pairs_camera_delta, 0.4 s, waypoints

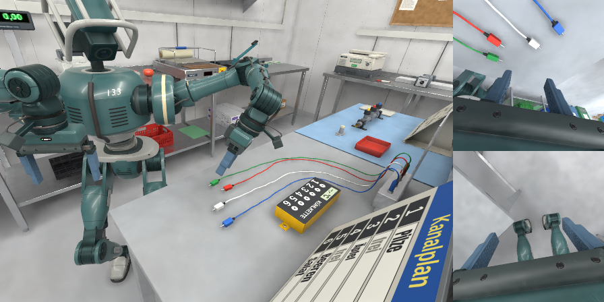R -364 58 509, -6 87 49, -98 4 -19, 110. L -5 43 613, -48 80 36, -30 23 -92, 57. Base. Camera 465, 6 -87 -49

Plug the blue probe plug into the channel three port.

R: position x=+0 y=+0 z=+0 | L: position x=+8 y=+17 z=-14 rotation rx=+3.3 ry=-17.2 rz=-1.6 grip=-11 | base forward=+0 left=+0 turn_left=+0.0
